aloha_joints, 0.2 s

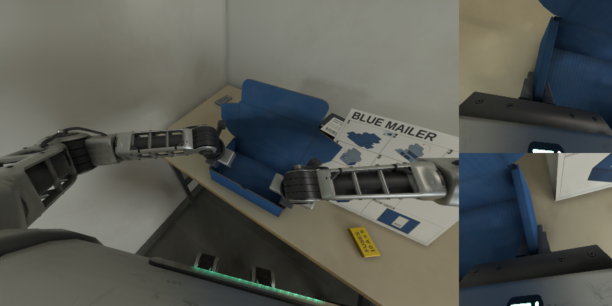R joints 73 34 -111 124 40 -86 120, 354 -127 821, 38 -14 -92, -34 -94 1, 9. L joints 52 39 -79 111 38 -73 53, 441 102 822, 40 -13 -91, -33 -94 -1, 10. Torso joints 427. Base. Head 12 52. Camera 110 15 1293, 61 13 -78, 20 -98 0
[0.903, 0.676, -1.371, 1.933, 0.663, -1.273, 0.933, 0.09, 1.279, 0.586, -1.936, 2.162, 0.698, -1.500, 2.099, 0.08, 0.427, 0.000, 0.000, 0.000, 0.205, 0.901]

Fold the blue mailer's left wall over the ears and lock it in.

[0.876, 0.674, -1.390, 1.902, 0.625, -1.235, 0.935, 0.08, 1.257, 0.566, -1.964, 2.140, 0.651, -1.506, 2.119, 0.04, 0.424, 0.000, 0.000, 0.000, 0.206, 0.898]
